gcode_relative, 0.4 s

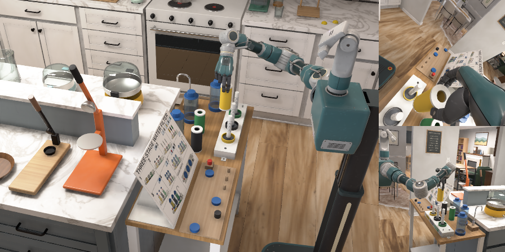R 460 -287 1164, 1 0 -100, 4 100 0, 46, tips 15 13 124, 24 75 126, 7 75 126, -10 43 56, -22 42 51. Base. Camera 415 1377 2185, 10 -79 -60, -99 -14 2

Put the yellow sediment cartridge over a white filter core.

G91 G1 X-24.8 Y43.1 Z4.5 A0.1 B-0.2 C-1.0 S31.6
